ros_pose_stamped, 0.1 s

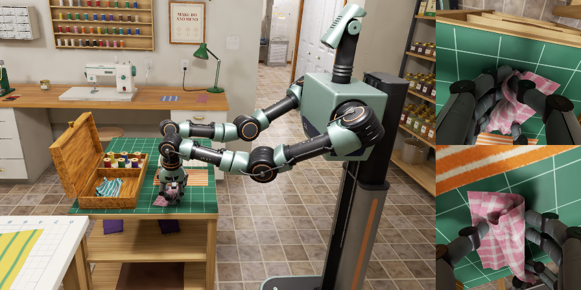R 639 -48 884, -8 22 -97, -95 28 14, 41, tips 0 -32 145, 12 26 147, -12 27 147. L 639 48 887, 0 -12 -99, 99 11 -1, 0, tips 0 7 146, 12 -4 148, -12 -4 146. Base. Camera 570 1143 1582, -8 -92 -40, -100 7 3
right_pose: {position: {x: 0.6386, y: -0.0476, z: 0.8838}, orientation: {x: -0.589, y: 0.799, z: 0.114, w: 0.035}}
right_gripper: {position: 0.0412}
right_thumb: {thumb_x: 0.0000, thumb_y: -0.0316, thumb_z: 0.1455}
right_index: {index_x: 0.0115, index_y: 0.0262, index_z: 0.1469}
right_middle: {middle_x: -0.0115, middle_y: 0.0272, middle_z: 0.1471}
left_pose: {position: {x: 0.6391, y: 0.0483, z: 0.8869}, orientation: {x: 0.667, y: 0.743, z: -0.044, w: 0.039}}
left_gripper: {position: 0.0000}
left_thumb: {thumb_x: 0.0000, thumb_y: 0.0073, thumb_z: 0.1462}
left_index: {index_x: 0.0115, index_y: -0.0037, index_z: 0.1481}
left_middle: {middle_x: -0.0115, middle_y: -0.0040, middle_z: 0.1463}
base: {forward: 0.0000, left: 0.0000, turn_left: 0.000}

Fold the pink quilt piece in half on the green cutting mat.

right_pose: {position: {x: 0.6394, y: -0.0478, z: 0.8832}, orientation: {x: -0.587, y: 0.801, z: 0.110, w: 0.037}}
right_gripper: {position: 0.0314}
right_thumb: {thumb_x: 0.0000, thumb_y: -0.0266, thumb_z: 0.1455}
right_index: {index_x: 0.0115, index_y: 0.0202, index_z: 0.1469}
right_middle: {middle_x: -0.0115, middle_y: 0.0212, middle_z: 0.1471}
left_pose: {position: {x: 0.6391, y: 0.0484, z: 0.8869}, orientation: {x: 0.667, y: 0.743, z: -0.044, w: 0.039}}
left_thumb: {thumb_x: 0.0000, thumb_y: -0.0081, thumb_z: 0.1387}
left_index: {index_x: 0.0115, index_y: 0.0103, index_z: 0.1412}
left_middle: {middle_x: -0.0115, middle_y: 0.0058, middle_z: 0.1415}
base: {forward: 0.0001, left: 0.0000, turn_left: 0.000}
